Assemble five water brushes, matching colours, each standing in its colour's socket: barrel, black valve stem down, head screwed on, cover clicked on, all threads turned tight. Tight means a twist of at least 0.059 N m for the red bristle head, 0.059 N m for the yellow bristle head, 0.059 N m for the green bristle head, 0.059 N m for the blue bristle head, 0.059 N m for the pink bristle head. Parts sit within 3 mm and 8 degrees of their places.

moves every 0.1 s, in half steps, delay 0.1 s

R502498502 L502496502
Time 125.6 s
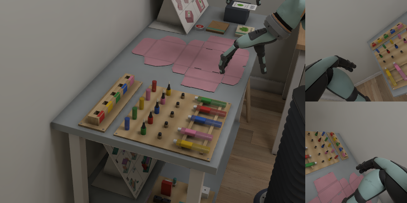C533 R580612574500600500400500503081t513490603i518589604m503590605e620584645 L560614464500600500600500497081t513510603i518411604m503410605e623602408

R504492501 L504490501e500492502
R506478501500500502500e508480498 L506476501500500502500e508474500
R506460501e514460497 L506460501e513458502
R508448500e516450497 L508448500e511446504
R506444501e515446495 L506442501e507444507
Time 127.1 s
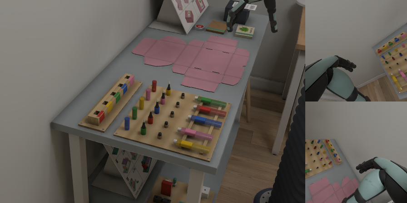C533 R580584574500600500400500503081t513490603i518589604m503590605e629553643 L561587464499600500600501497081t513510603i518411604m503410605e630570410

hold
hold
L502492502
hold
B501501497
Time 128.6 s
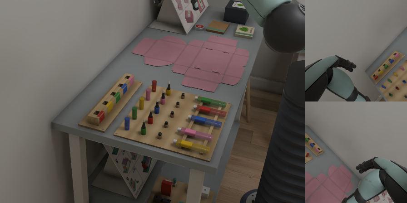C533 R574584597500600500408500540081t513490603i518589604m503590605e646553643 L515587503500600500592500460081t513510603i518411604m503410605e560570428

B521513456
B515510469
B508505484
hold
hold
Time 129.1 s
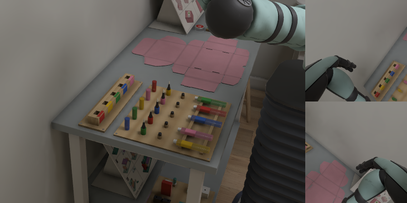C533 R574584604500600500413500549081t513490603i518589604m503590605e650553643 L505587516500600500587500451081t513510603i518411604m503410605e543570436

hold
hold
hold
hold
hold
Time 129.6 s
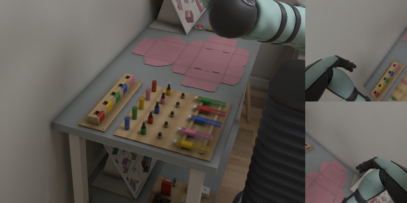C533 R574584604500600500413500549081t513490603i518589604m503590605e650553643 L506587516500600500587500451081t513510603i518411604m503410605e543570437

hold
hold
hold
Lm500501500
Li498500500m500516499
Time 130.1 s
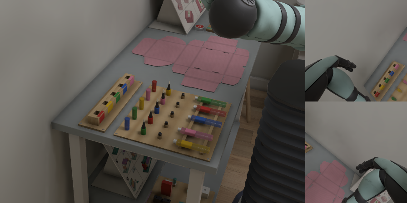C533 R574584604500600500413500549081t513490603i518589604m503590605e650553643 L506587516500600500587500451081t513510603i518411604m503411605e543570436

Li496500500m500537488
Li496500500m501546468
Li497500500m502534463
hold
hold
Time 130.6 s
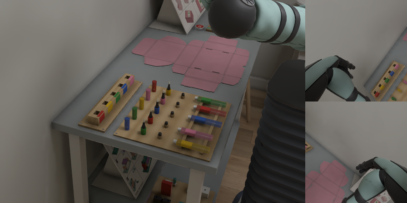C533 R574584604500600500413500549081t513490603i518589604m503590605e650553643 L506587516500600500587500451061t513510603i513411604m505462569e543570436

Lm500501494
L502498500
L508516490501508496500t500494501i500505501m500500497
L520544476504522491500t500489501i500511501
L529574460507536484500t500488501i500512501
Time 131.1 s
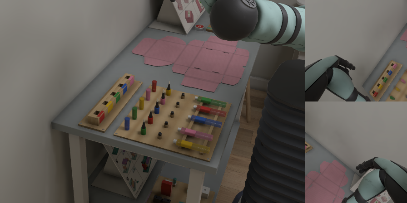C533 R574584604500600500413500549081t513490603i518589604m503590605e650553643 L507590514503600501585498447056t513507604i513415605m505463563e544570435

L536596446508546478500t500488500i500513500
L539606441507550476500t500488500i500513500
L539608443509552476500t500488500i500512500
L538608445509552476500t500488500i500512500
L538610445509552476500t500490500i500505500
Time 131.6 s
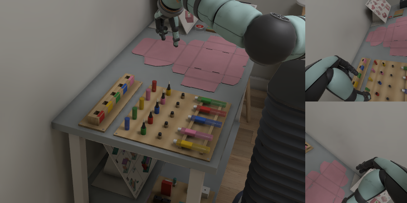C533 R574584604500600500413500549081t513490603i518589604m503590605e650553643 L519621498526597502548489413024t513487605i513437605m505463562e559574417

L540610445509552476500i500505500
L540610445507552476500t501489498i502515497m500500499
L540610445508552478500t500499500i500502500m500500501
L540610445508552478500t501489497i501510497m500500499
L536610454508550478500t499503501i498494501m500500501e467584521
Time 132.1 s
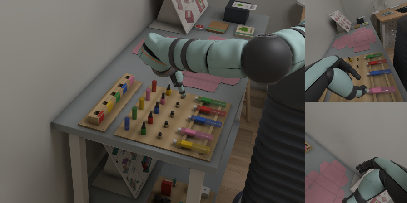C533 R574584604500600500413500549081t513490603i518589604m503590605e650553643 L530652483546588493499492400008t513476604i514447604m505463562e556587416

L528610466508548480500e466592531
L518598480505540485500t499506501
L509576492502528489500
L504546499501518494500i500499500
L504516501
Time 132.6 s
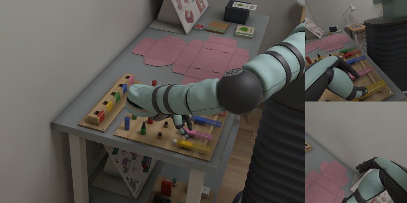C533 R574584604500600500413500549081t513490603i518589604m503590605e650553643 L534676477555582482467501406014t513479604i512442605m505463563e550607424

hold
L502496500
hold
L500508502
L500528502
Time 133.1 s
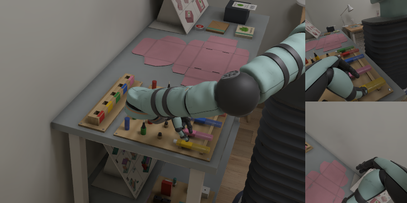C533 R574584604500600500413500549081t513490603i518589604m503590605e650553643 L534678477554582481466500406014t513480604i513442605m505463563e550608425

L500538502
L500538502
L502528502498500502500
hold
hold
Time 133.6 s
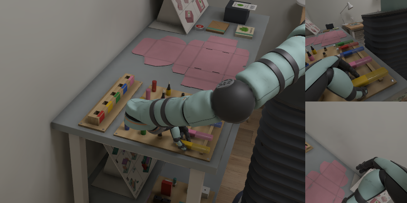C533 R574584604500600500413500549081t513490603i518589604m503590605e650553643 L534686478554582480466500406015t513480604i513442605m505463563e549614428

hold
hold
hold
L504494501
hold
L502494500
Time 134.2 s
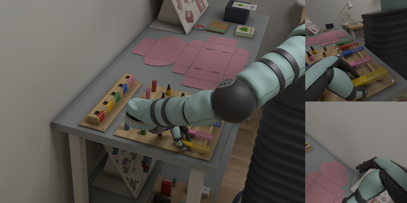C533 R574584604500600500413500549081t513490603i518589604m503590605e650553643 L534686478554582480467499406015t513480604i513442605m505463563e549613427

hold
hold
Lt500497500i500503500
Lt500495500i500504500
Li500504500
Lt500496500i500504500
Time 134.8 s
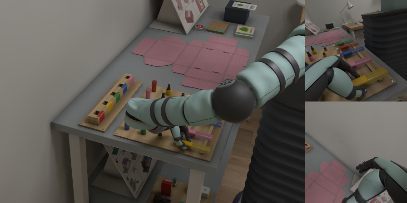C533 R574584604500600500413500549081t513490603i518589604m503590605e650553643 L534685478554582480467499406009t513476604i513445605m505463563e549613427

Lt500496500i500505500
Lt500499500i500502500m500500499
L502492502t501497499i501503499m500500498
L502468502501500506500t500495499i501505499m500500497
L499442504503500516500t500494499
L485424515509502533500m500500497
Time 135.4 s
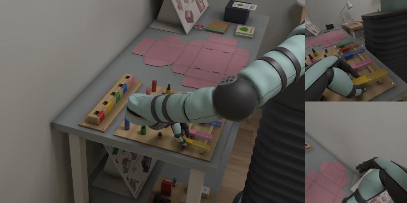C533 R574584604500600500413500549081t513490603i518589604m503590605e650553643 L533679478549585481467498406007t513475605i513447606m505463560e550608424

L471416526515506552500i500505499
L462416534519506565500m500500498
L455422542521506571500e522434475
L445432550521508573500e514450487
L433444561521508571500e502478500
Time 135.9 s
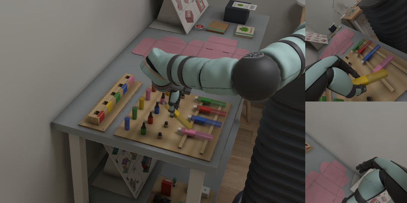C533 R574584604500600500413500549081t513490603i518589604m503590605e650553643 L519659489490599495463492407007t512474605i513447606m505463558e556591417

L419462572522506567500
L410480577521506561500
L404490581517504556500
L406498578514504550500
L411508567509502537500
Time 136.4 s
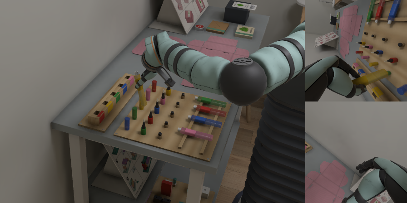C533 R574584604500600500413500549081t513490603i518589604m503590605e650554643 L495654508443581511464487408007t512474605i513447606m505463558e551598422

L417516554506500521500
L417522545
L424528538501500504500
L448536527
L473538516
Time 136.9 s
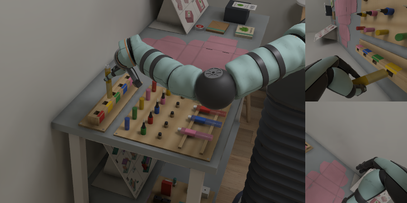C533 R574584604500600500413500549081t513490603i518589604m503590605e650553643 L471660522432572515464486408007t512474605i513447606m505463558e541615441

L491524506
hold
hold
hold
hold
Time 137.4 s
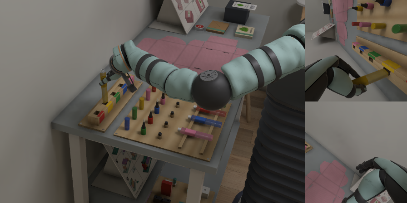C533 R574584604500600500413500549081t513490603i518589604m503590605e650553643 L470663522432572515465486407007t512474605i513447606m505463558e540618443

L500498500
L498500500499498494500
L496500499500498488500
hold
hold
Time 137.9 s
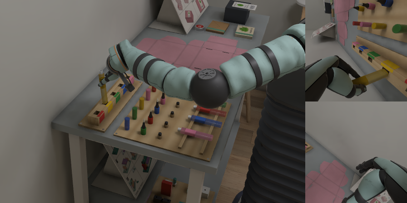C533 R574584604500600500413500549081t513490603i518589604m503590605e650553643 L469664522436575514465488407007t512474605i513447606m505463558e539617445

L502500502
L501500504
L499500506
L500500508
L500500508
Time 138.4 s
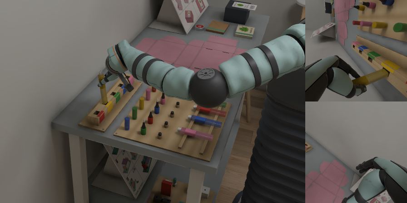C533 R574584604500600500413500549081t513490603i518589604m503590605e650553643 L469665523436576514465488407007t512474605i513447606m505463558e539618447

L499500506
L502502500502500502500
L507502494507498505500
L510504488514498509500
L513508483519498514500
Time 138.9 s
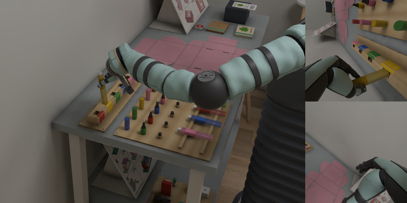C533 R574584604500600500413500549081t513490603i518589604m503590605e650553643 L469666523433572518466492406007t512474605i513447606m505463558e541621445

L515510483522498516500
L513514485519500514500
L508516490514500509500
L505518493509500504500
L504516497
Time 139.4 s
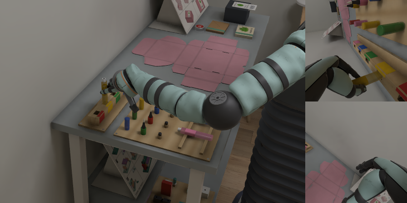C533 R574584604500600500413500549081t513490603i518589604m503590605e650553643 L471671520426562527467502406007t512474605i513447606m505463558e548630439

L504510501500500502500
L502504500
Lt502495499i501506498
hold
hold
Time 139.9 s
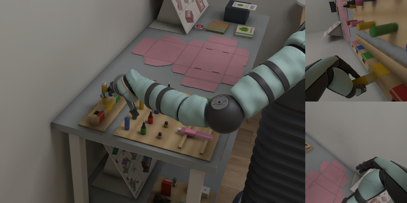C533 R574584604500600500413500549081t513490603i518589604m503590605e650553643 L471672520426561527467502406007t512475605i513447606m505463558e549631440

L502500500t501496499i500504499
Lt500499500i500501500
Lt500501500i500499500
Lt500501500i500499500
L502496502t500502500i500498500
L506492499t500503500i500498500
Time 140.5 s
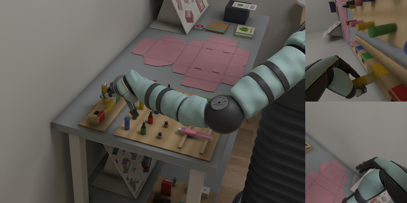C533 R574584604500600500413500549081t513490603i518589604m503590605e650553643 L471673520426561527467502406010t512476605i513445606m505463558e549631440

L527480491500500498500t501504500i500496500m500500501
L553468481496500491500m500500502e505450452
L576464472490500471500m500501503
L591468463482500451500
L594478461477502435500m500500502
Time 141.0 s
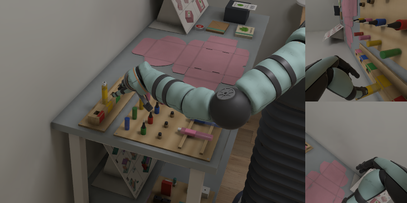C533 R574584604500600500413500549081t513490603i518589604m503590605e650553643 L487667514440577522468502405015t513480605i513441606m505464560e549616428

L592482461473502428500
L594486461473502426500m500499501
L598490460473502426500
L603496455473502426500m500500501
L609506452473502426500
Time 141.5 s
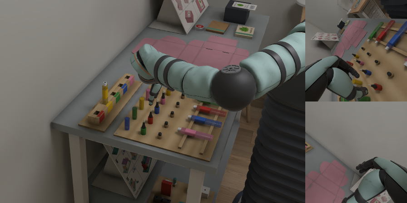C533 R574584604500600500413500549081t513490603i518589604m503590605e650553643 L515666502502600500468500405016t513480605i513441606m505463562e548604426

L607518454473502426500
L600528457474502430500
L568542472481500447500
L534550487489500466500e488538529
L514532497494502483500
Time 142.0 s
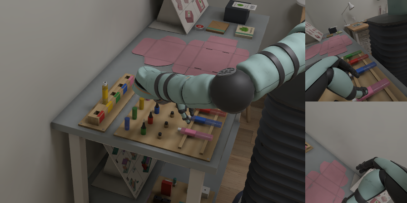C533 R574584604500600500413500549081t513490603i518589604m503590605e650553643 L537675492552583482467500406015t513480605i513441606m505464562e547609429

L506508501
L504498499498500500500
hold
L502498500500500500500
L502512500
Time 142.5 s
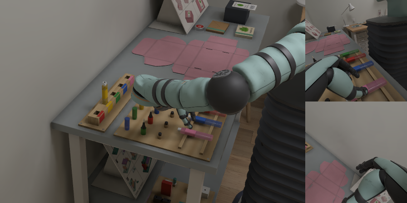C533 R574584604500600500413500549081t513490603i518589604m503590605e650553643 L537676492554582481467500406015t513480605i513441606m505464562e546610430

L502530500
L502538500
L502536498
L502524498
hold
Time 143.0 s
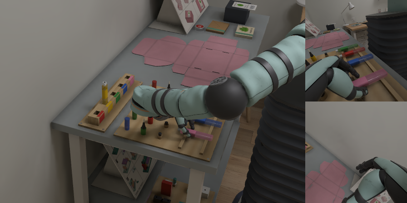C533 R574584604500600500413500549081t513490603i518589604m503590605e650553643 L537686492554582481467500406015t513480605i513441606m505464562e546616432

hold
Lt500497500i500503500
Lt500494500i500507500
Lt500494500
Lt500494500i501507500
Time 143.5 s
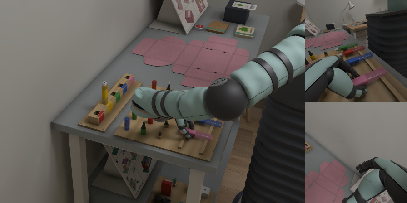C533 R574584604500600500413500549081t513490603i518589604m503590605e650553643 L537686492554582481467500406009t513476605i513446606m505464562e546616432

Lt500498499i500503499
Lt500495498i501506498m500500499
Lm500500497
L502478502501500504500t500494499i501506499
L501452504502500508500m500500497
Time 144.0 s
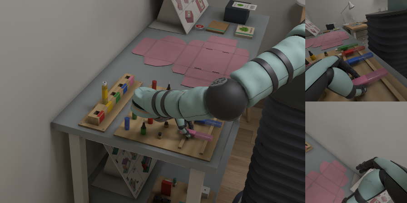C533 R574584604500600500413500549081t513490603i518589604m503590605e650553643 L537684492553582481467500406007t513475605i513448606m506463560e547615431

L494432520507502523500
L484422540513504544500
L475420556516506558500
L470420565519506565500
L466428576520506569500
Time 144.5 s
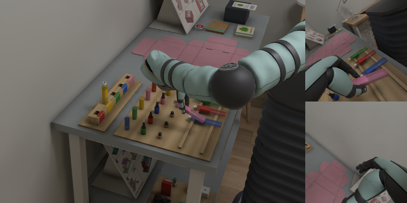C533 R574584604500600500413500549081t513490603i518589604m503590605e650553643 L530665504513599490464495407007t512475605i513448606m506463558e547602426

L461436588520506569500
L457452601519506562500
L454470607517506554500
L453484611516504548500
L452492614513504544500
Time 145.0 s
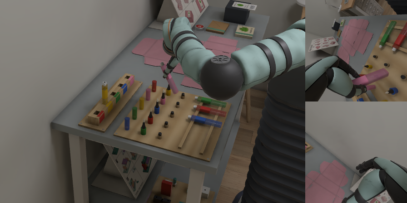C533 R574584604500600500413500549081t513490603i518589604m503590605e650553643 L517654528462592505463490408007t512475605i513448606m506463558e542604434

L449498610513504542500
L446502605512502538500
L439510590508502529500
L434516568504500518500t502494498m500500499
L429522551502500510500
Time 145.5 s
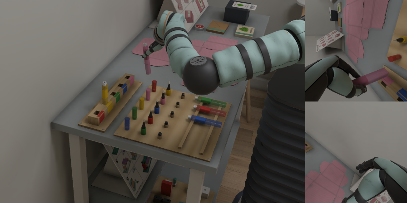C533 R574584604500600500413500549081t513490603i518589604m503590605e650553643 L498655558435574515464487408007t513475605i513448606m506463558e535617460

L424528540
L440534526
L464538513
L485530505
hold
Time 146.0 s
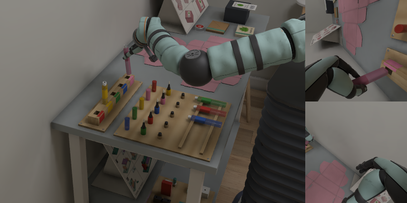C533 R574584604500600500413500549081t513490603i518589604m503590605e650553643 L485663565433573515464486408007t514475604i513448606m506463558e535619471

L502502498
Lt499495499
hold
L502500498498500500500
L499502496496502501500
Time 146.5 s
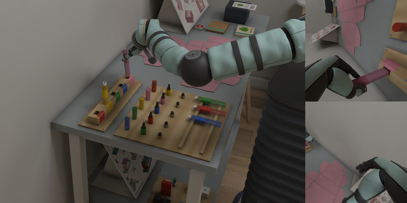C533 R574584604500600500413500549081t513490603i518589604m503590605e650553643 L484664565433573515464486408007t513475605i513448606m506463558e535620472

L500504498
L498502502
L499502504500500498500
L499500506
L499500506
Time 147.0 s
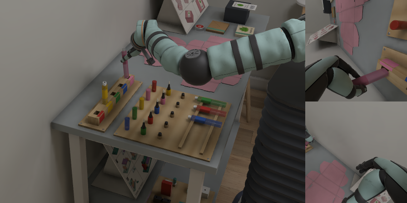C533 R574584604500600500413500549081t513490603i518589604m503590605e650553643 L483665566434574514463485408007t513475605i513448606m506463558e535620474

L499500506
L502502502503500504500
L505502495505500505500
L508502488512498508500
L513506481519498513500
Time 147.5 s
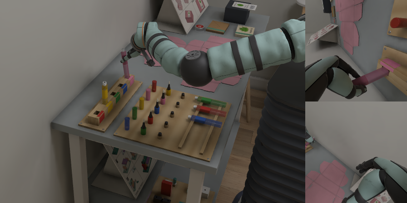C533 R574584604500600500413500549081t513490603i518589604m503590605e650553643 L484667566431571517464488407007t513475605i513448606m506463558e536623473

L513508481522498516500t502494499
L513512481521498514500
L510516488516500511500
L507520493510500508500
L503518495
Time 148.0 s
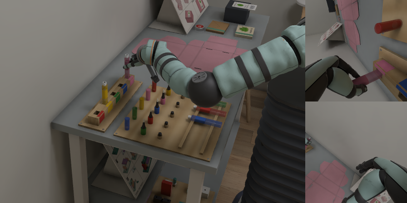C533 R574584604500600500413500549081t513490603i518589604m503590605e650553643 L486671562424559527466499406007t514475605i513448606m506463558e541632464

L502512498
L504506499
L504502499
hold
hold
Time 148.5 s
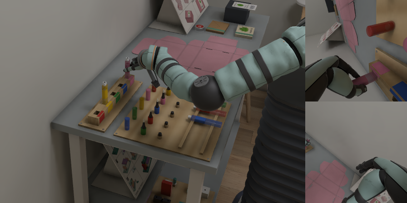C533 R574584604500600500413500549081t513490603i518589604m503590605e650553643 L486672562423558527466499406007t513475605i513448606m506463558e542633465

Lt501495499
L500502500t500498499i500503499
Lt501500500i500499500
L502498498t501501500
Lt501502500i500498500
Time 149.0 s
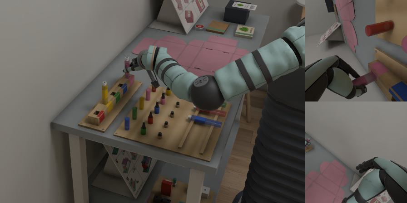C533 R574584604500600500413500549081t513490603i518589604m503590605e650553643 L486673562423558527466499406009t513476605i513446606m506463558e542633465

L505494497t500502500i500498500
L524482489500500498500t500504500i500496500
L547468478498500492500i500495500m500500502
L563466461493500475500t500502500m500501503
L571470447485500458500i500499499
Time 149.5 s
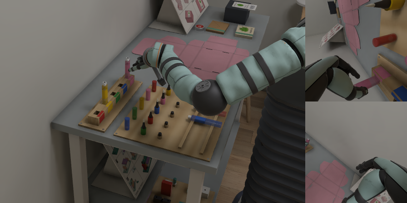C533 R574584604500600500413500549081t513490603i518589604m503590605e650553643 L495668557429566525466499406015t513480605i513441606m506464559e543632457

L573476436479500445500m500500502
L572482430477500435500
L571486426476500431500t500499500m500499501
L573486426476500431500m500499501
L578490423476500431500
